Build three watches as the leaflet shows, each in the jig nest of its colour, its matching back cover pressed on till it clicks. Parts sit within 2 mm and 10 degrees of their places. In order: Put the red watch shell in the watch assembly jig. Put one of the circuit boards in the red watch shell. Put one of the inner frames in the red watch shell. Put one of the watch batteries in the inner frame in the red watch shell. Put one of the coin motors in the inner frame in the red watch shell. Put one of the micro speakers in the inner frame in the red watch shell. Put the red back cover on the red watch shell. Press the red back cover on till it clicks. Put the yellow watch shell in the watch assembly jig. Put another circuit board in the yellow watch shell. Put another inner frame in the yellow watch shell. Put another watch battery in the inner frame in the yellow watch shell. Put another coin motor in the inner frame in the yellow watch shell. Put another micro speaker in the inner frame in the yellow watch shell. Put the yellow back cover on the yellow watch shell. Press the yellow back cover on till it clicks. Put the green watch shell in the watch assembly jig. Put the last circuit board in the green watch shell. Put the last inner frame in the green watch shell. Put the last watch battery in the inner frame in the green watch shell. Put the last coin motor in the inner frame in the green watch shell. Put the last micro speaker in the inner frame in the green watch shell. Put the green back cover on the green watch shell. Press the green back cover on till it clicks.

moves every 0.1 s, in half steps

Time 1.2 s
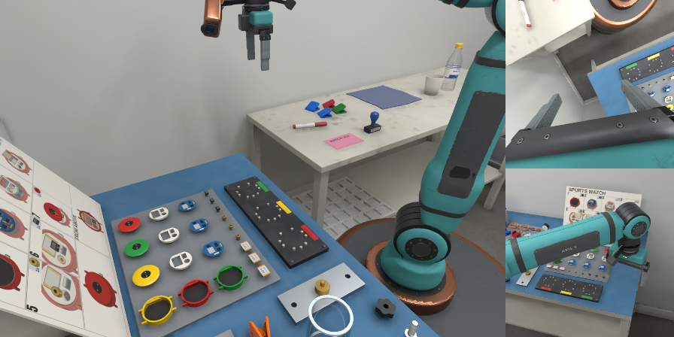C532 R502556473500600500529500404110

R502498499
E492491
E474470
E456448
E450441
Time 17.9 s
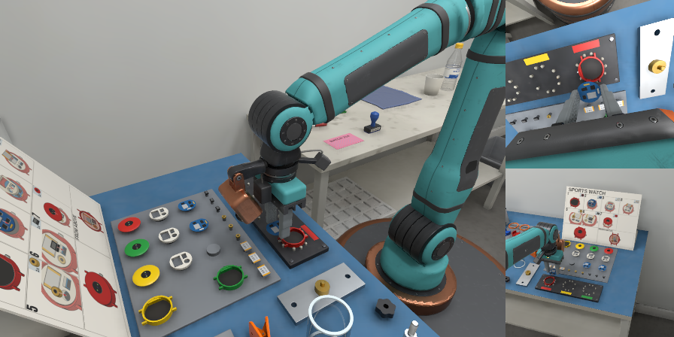C532 R512612374500600500547500412039

R567528511
R536530505
R516526504
R508516502
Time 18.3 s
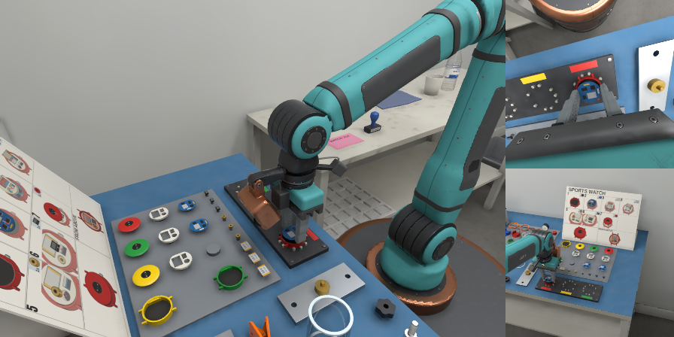C532 R518617375500600500547500412039

R504510502
hold
hold
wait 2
R500498500497500501500
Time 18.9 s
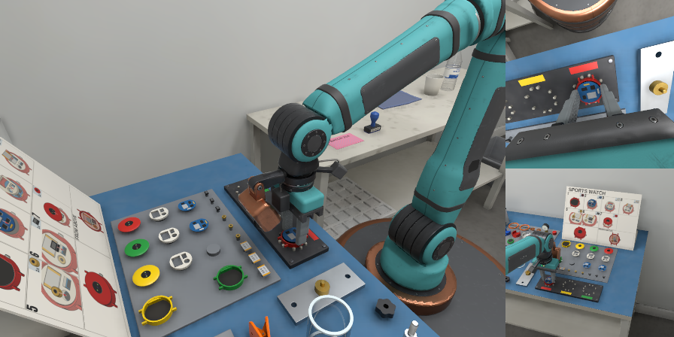C532 R518618375500600500547500412039

R500498500496500503500
hold
hold
hold
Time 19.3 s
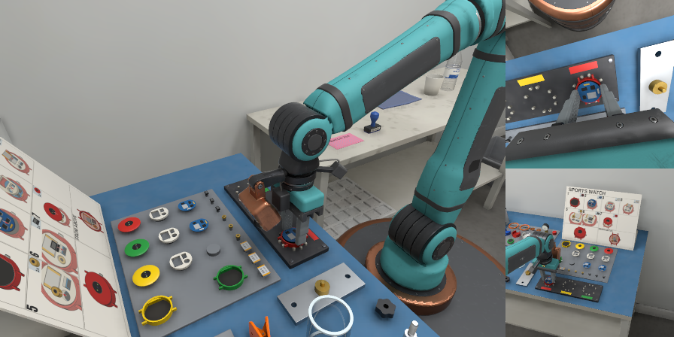C532 R518618375499600499547499412039

R502498501499500502513
hold
hold
hold
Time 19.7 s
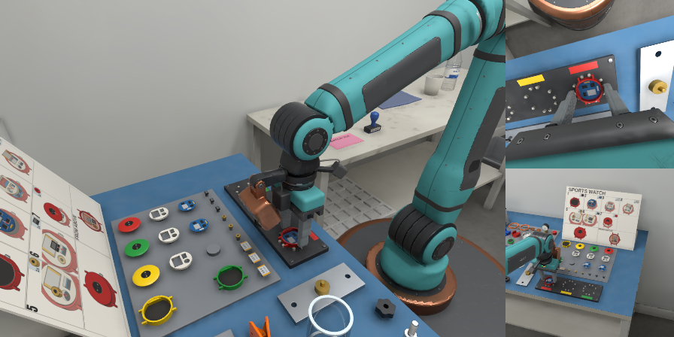C532 R518618375498600498547499412052

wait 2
R500486500
R494474499
R467462494501500498500
R435460486
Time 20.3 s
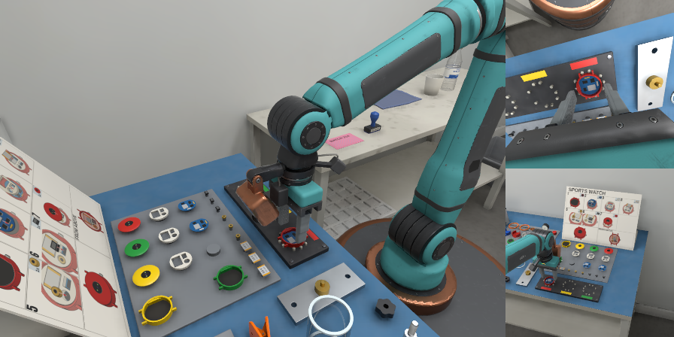C532 R516615374499600499547499412052

R398470475
R372482468
R356492464
R350496463
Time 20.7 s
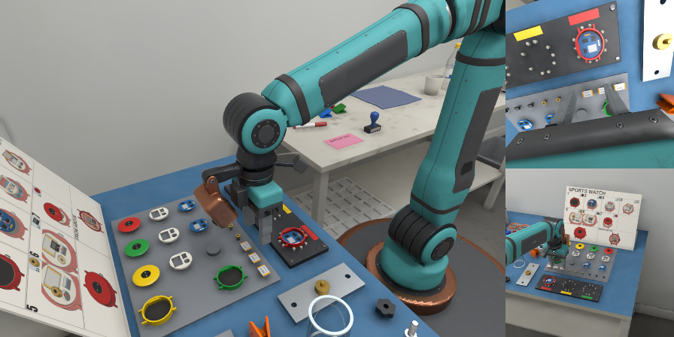C532 R496612369500600499547499412052

R348498462502500501500
R350500463
R355506466502498501500
R368514468
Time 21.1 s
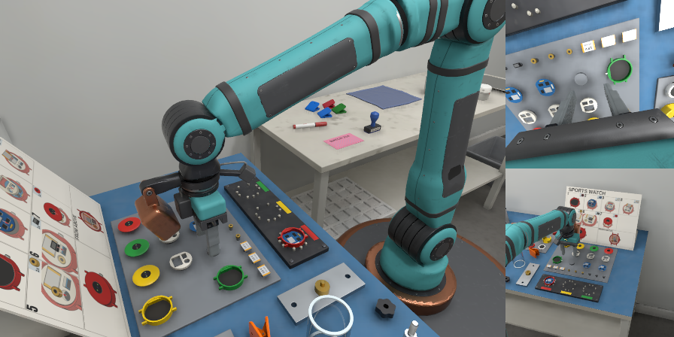C532 R473612364500600500548500412052

R401526477
R438538484
R472538494
R489530499
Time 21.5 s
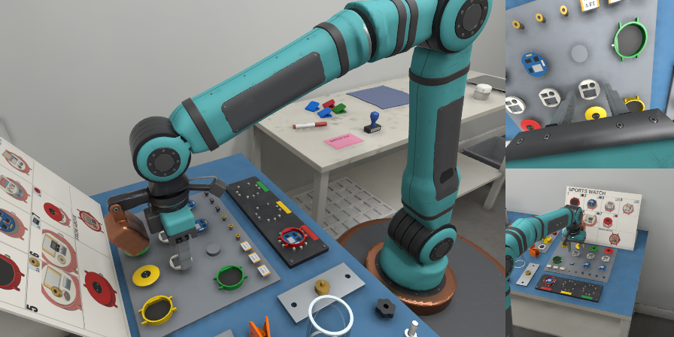C532 R462618361500600500548500412052

R497520501
R500512500500500500500
R502506501
hold
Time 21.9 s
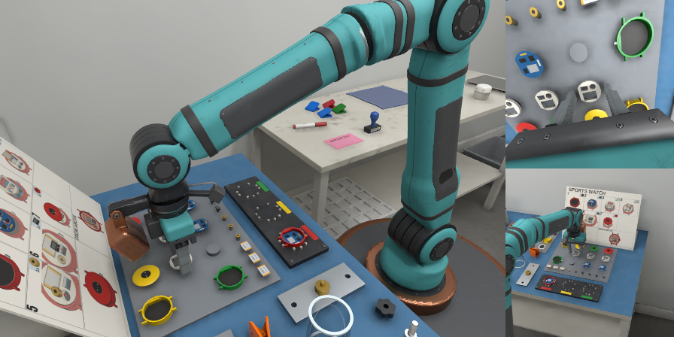C532 R462620361500600500548500412052

hold
R502498501
hold
hold
R502498501500500500485
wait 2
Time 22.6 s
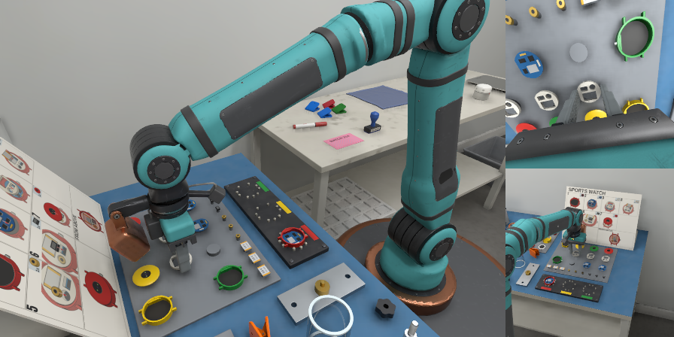C532 R462620361500600500548500412039

hold
hold
R502498501500500500497
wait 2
R502488501
R504476502
R518458505
R538448509
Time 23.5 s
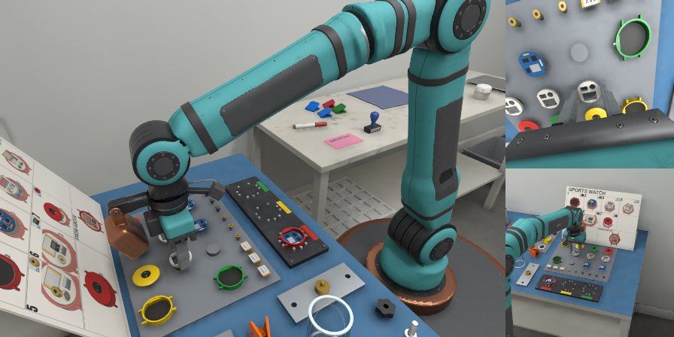C532 R463618361500600500548500412039

R573452517
R600466525
R624482531
R632490533
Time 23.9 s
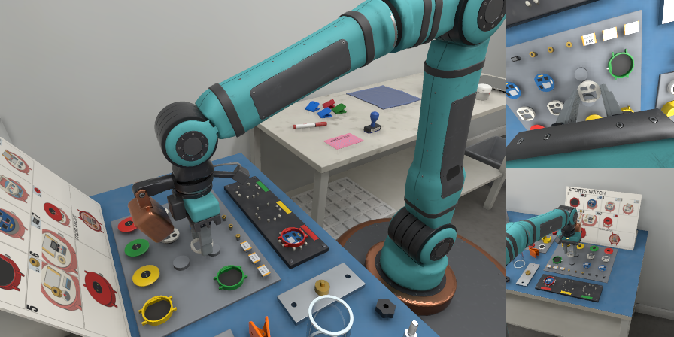C532 R475612364500600500548500412039

R637496534
R637498534
R638498534
R636498535
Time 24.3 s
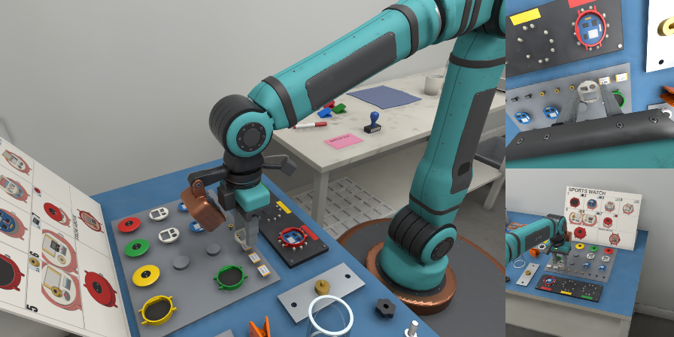C532 R496612369500600500548500412039

R628502533
R613510530
R584520521
R554528514
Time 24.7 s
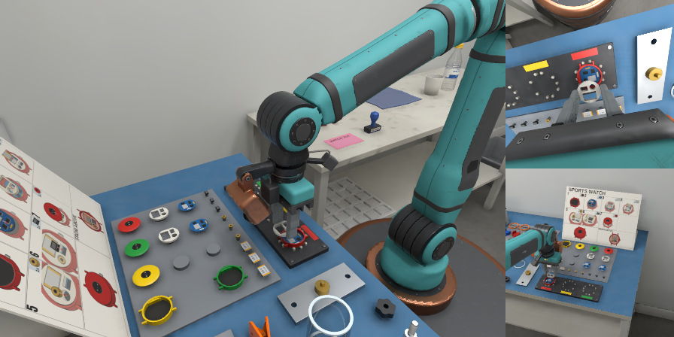C532 R515613374500600500548500412039

R528528506
R512524502
R506516501
R504510502
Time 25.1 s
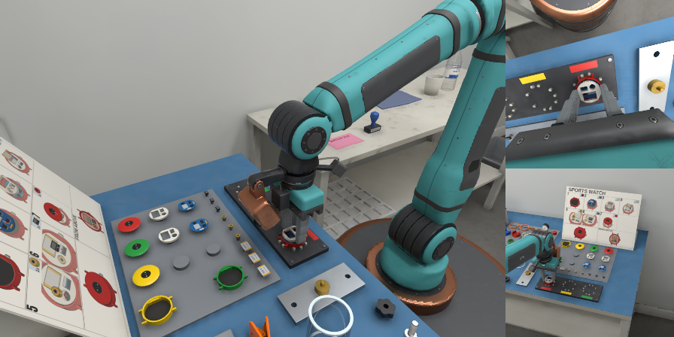C532 R518617375500600500548500412039

R502504501
hold
hold
R500498500500500500509
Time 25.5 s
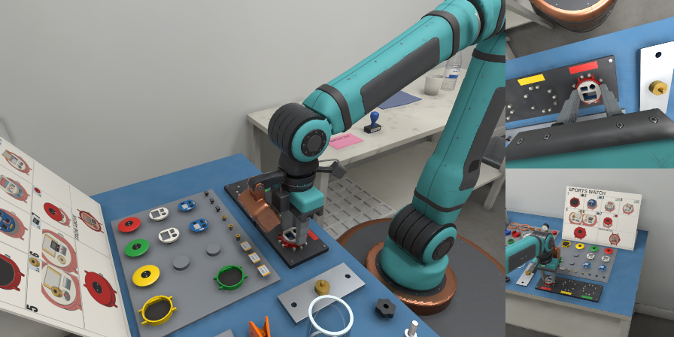C532 R518618375500600500548500412039

hold
R502498501
hold
hold
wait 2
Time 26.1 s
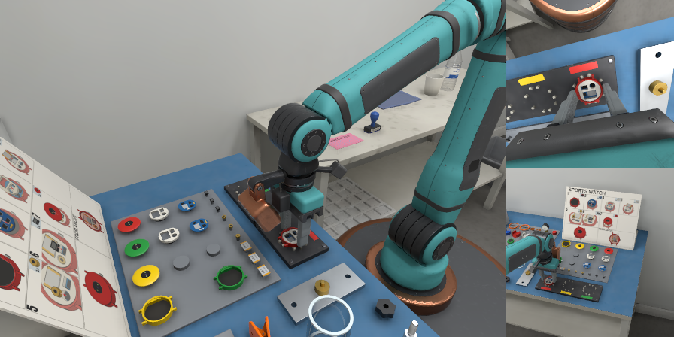C532 R518618375500600500548500412048

R502496501500508500474
R502494501500516500500
R502492501500524500500
R502490501500528500500
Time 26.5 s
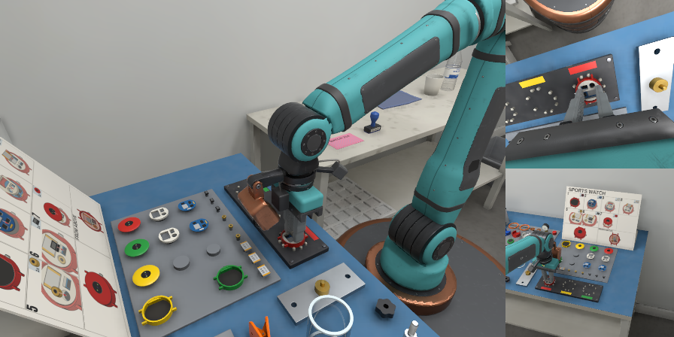C532 R518618375500600500542500409022

R500486500500532500500
R499484497500536500500
R496482492500540500500
R493482489500542500500
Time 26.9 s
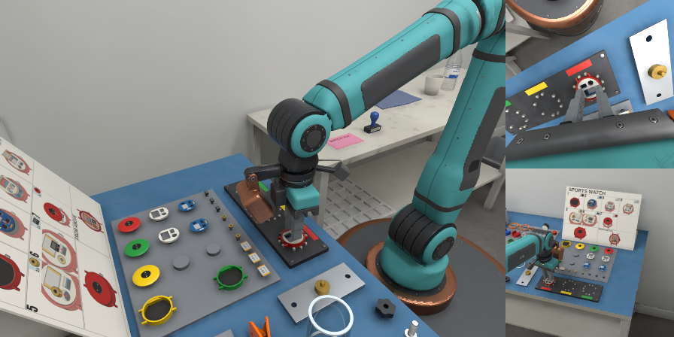C532 R518616374500600500525500403022

R488484482500544502500
R484484479500546502500
R481488475500548500500
R478490472500550500500
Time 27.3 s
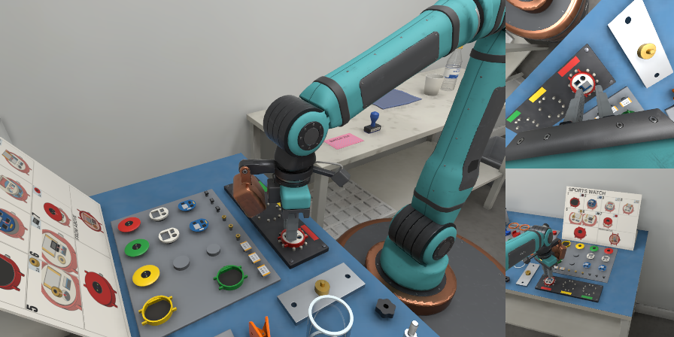C532 R516614371500600500500500400022

R476494468500550500500
R474496464500550500500
R475496463500550500500
R472498463500550500500
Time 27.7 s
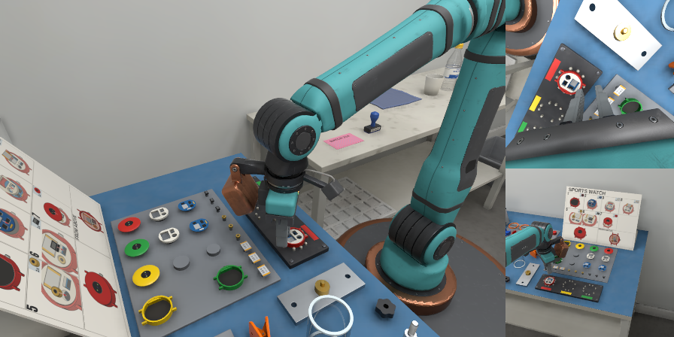C532 R512613366500600500473500404022

R473498464500550500500
R472498463500550500500
R474502465500550500500
R475502465500548500500
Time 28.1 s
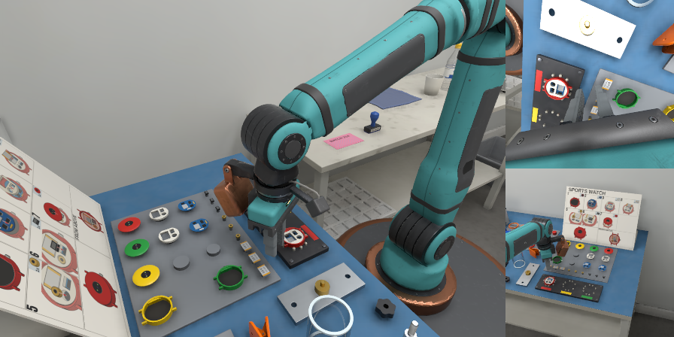C532 R507613360500600500448500414022

R478504471500548500500
R482506474500546500500
R483508478500544500500
R487510482499540501500
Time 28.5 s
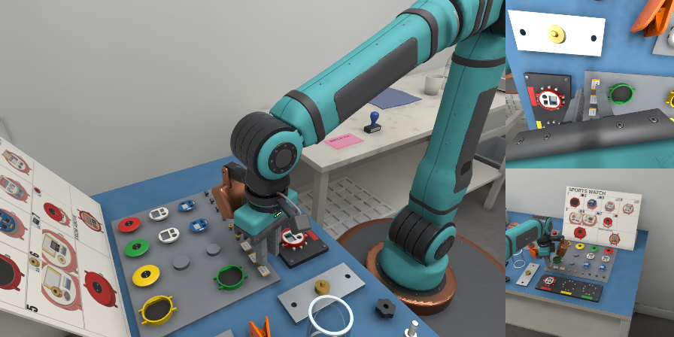C532 R504614356500600500428501430022

R490514487500536500500
R494514492500534500500
R498512496500530500500
R501510498500526500500
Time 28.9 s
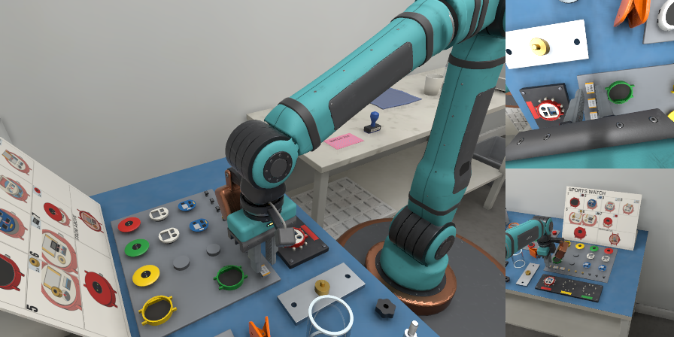C532 R502617354501600500416501445022

R502512501500518500500
R502514501
R502514501
R502512501
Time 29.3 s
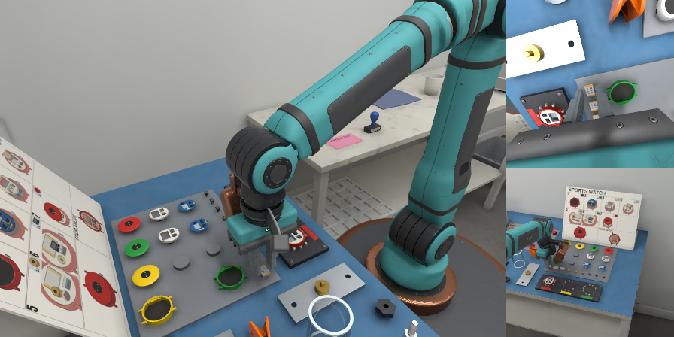C532 R502619354501600500412501452022

hold
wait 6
R501498503
hold
hold
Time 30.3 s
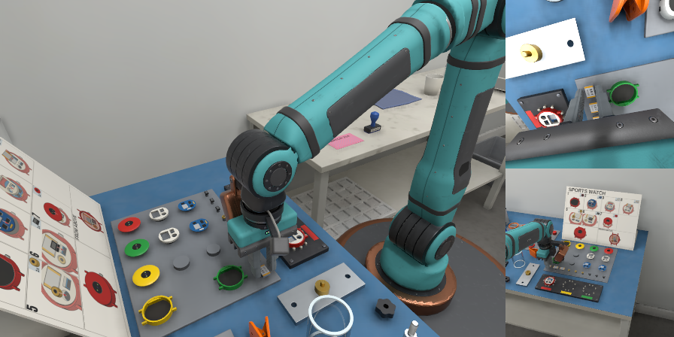C532 R502620354501600500412501452022

R502498501499500502491
hold
hold
hold
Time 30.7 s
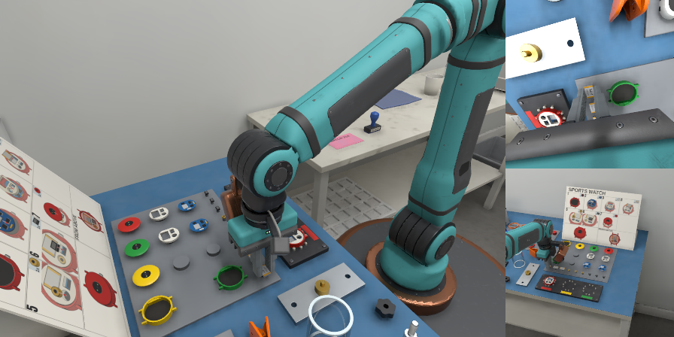C532 R502620354500600500412500452015

hold
R502498501500500500497
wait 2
R502484501
R507470508
R523458533
R545456563
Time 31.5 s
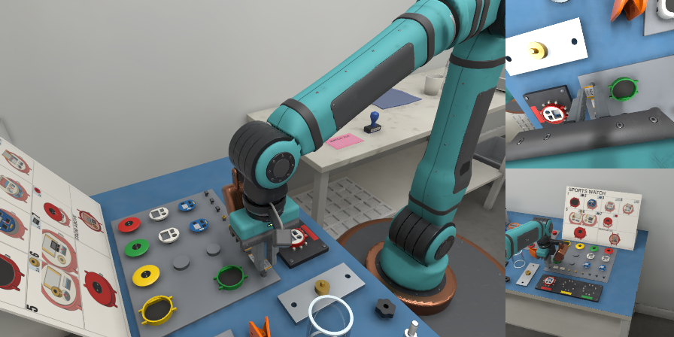C532 R504616356500600500412500452015

R564468592
R574484607
R565504593
R548518570
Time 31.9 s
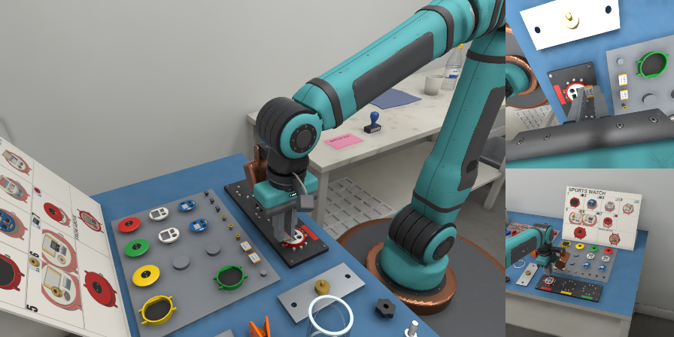C532 R514614371500600500412500452015

R529524539
R513522518
R505516507
R503510504
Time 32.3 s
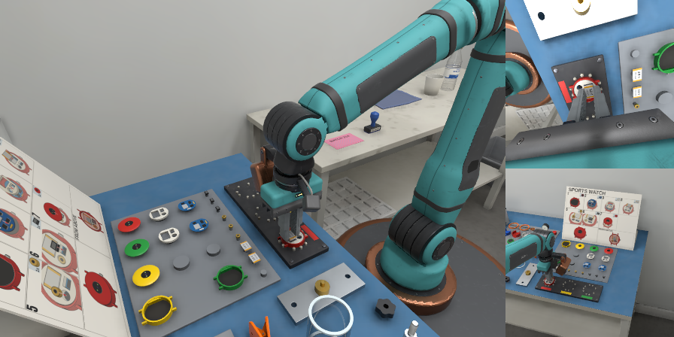C532 R516618374500600500412500452015

hold
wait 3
R501498498
R501498498498500499500
hold
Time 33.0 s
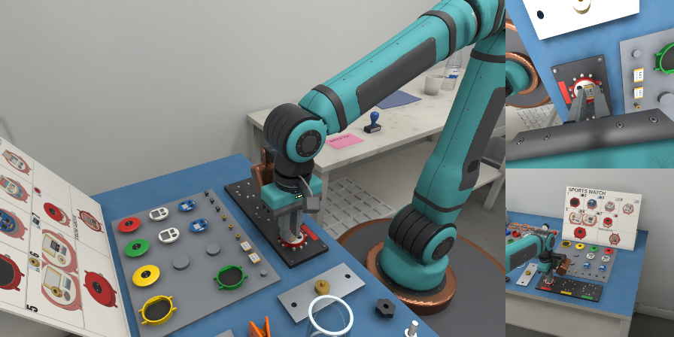C532 R516618374500600500412500452015

hold
hold
R502498501500500500508
hold
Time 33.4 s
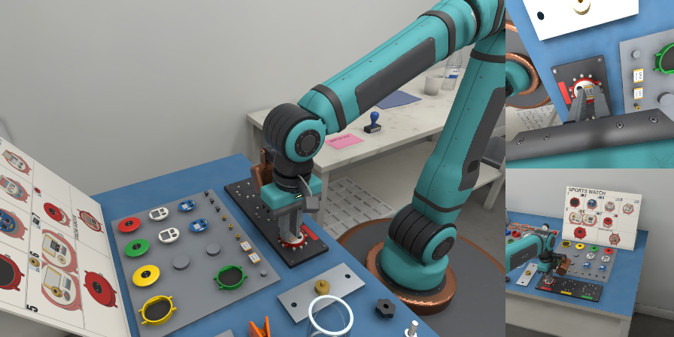C532 R516618374501600499412500452019

hold
hold
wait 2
R502496501500492500497
R502494501500484500500
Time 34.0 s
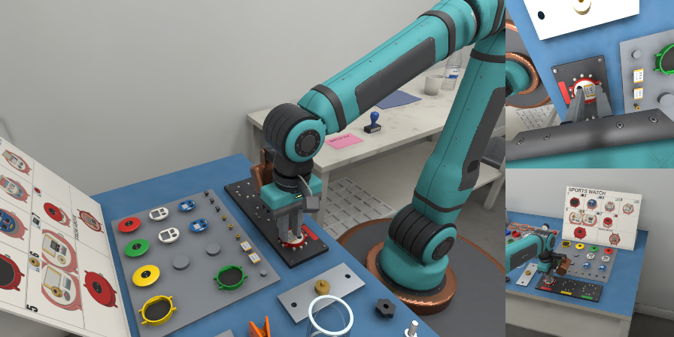C532 R516618374501600500413500451020

R500492500499476502500
R500490500499472502500
R499486502499468502500
R496484502500464500500
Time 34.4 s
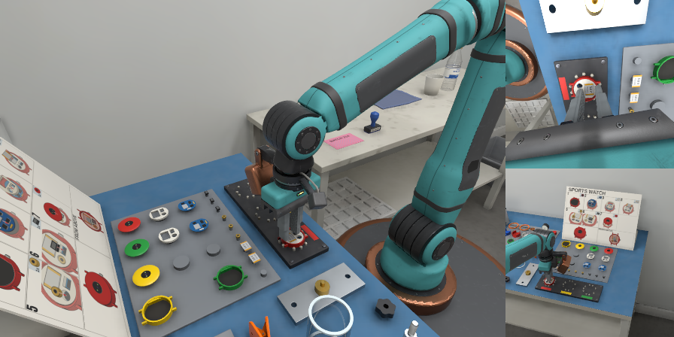C532 R516617374500600499420500440020

R492482501500460500500
R486480501500458500500
R480482504500456500500
R474484505500454500500
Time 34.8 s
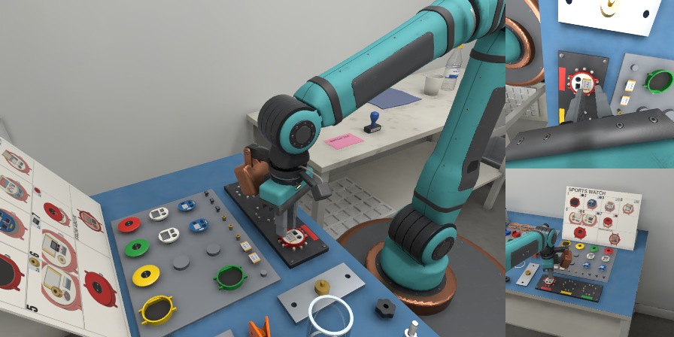C532 R514614374501600499438500422020

R468488506501452502500
R462492506501452502500
R458494506501450502500
R456496506500450500500
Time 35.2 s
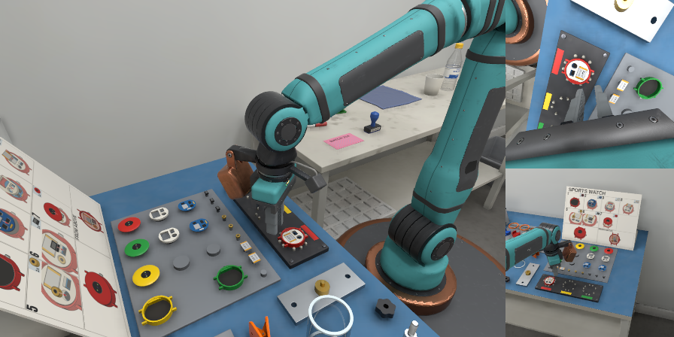C532 R508613375500600500460500408020

R454498506500450500500
R454496507500450500500
R452498509500450500500
R452498507500450500500
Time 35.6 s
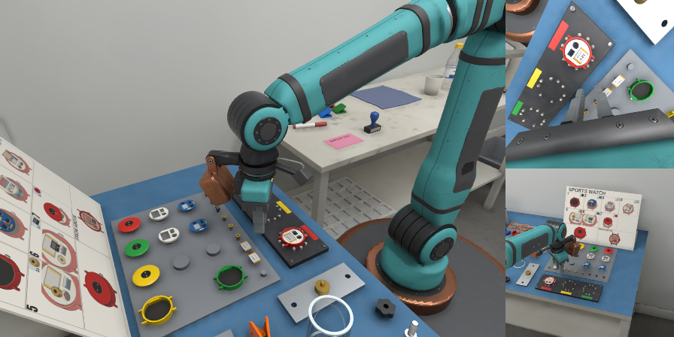C532 R500613376501600500487500401020

R454500506500450502500
R458502506500452502500
R462504505500454502500
R466506505500456502500
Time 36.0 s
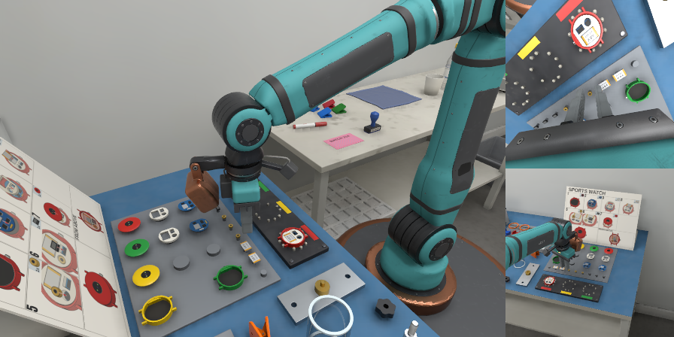C532 R493614377500600500513500401020

R471510505500458500500
R477514504500460500500
R485514503500462500500
R491514502500464500500
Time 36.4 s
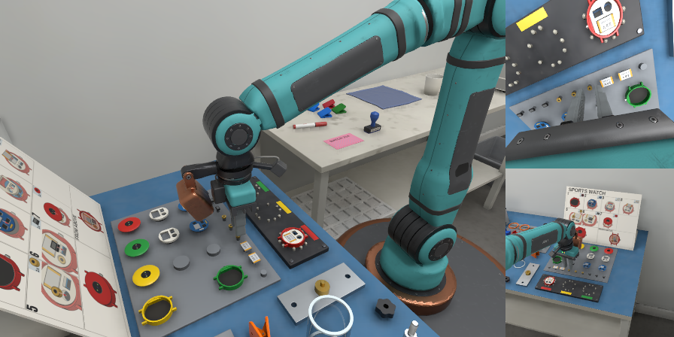C532 R489616377500600500534500406020

R497512501500468500500
R499512502500474500500
R502514501499482502500
R502516501
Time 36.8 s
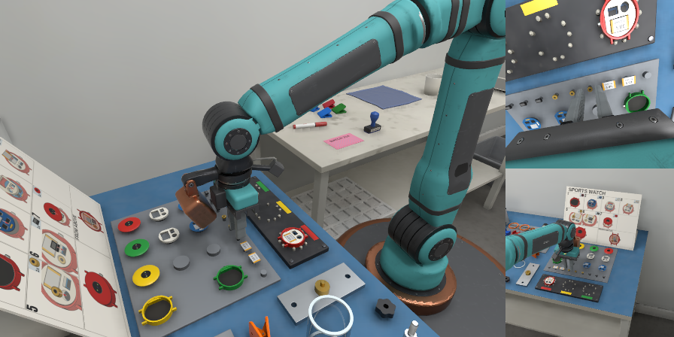C532 R489618378500600500547500412020

R502516501
R502512501
hold
hold
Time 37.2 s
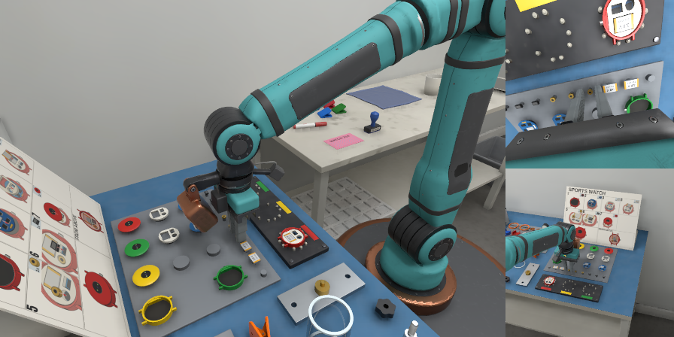C532 R489620378499600500548500412020

hold
hold
R500498500500500500488
hold
R502498501
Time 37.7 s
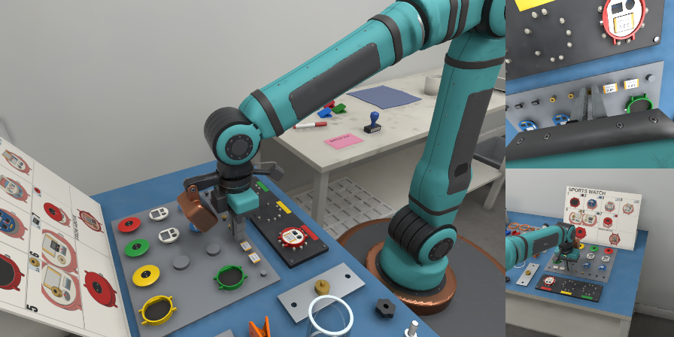C532 R489620378499600500548500412009

hold
hold
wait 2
R502486501
R507474499
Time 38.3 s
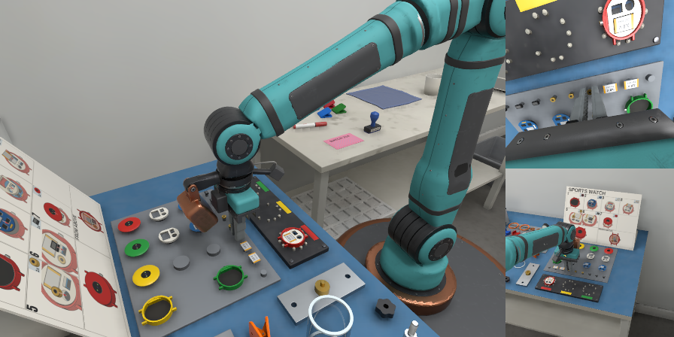C532 R489620378500600500548500412009

R529458497
R557450495
R596458491
R625472488
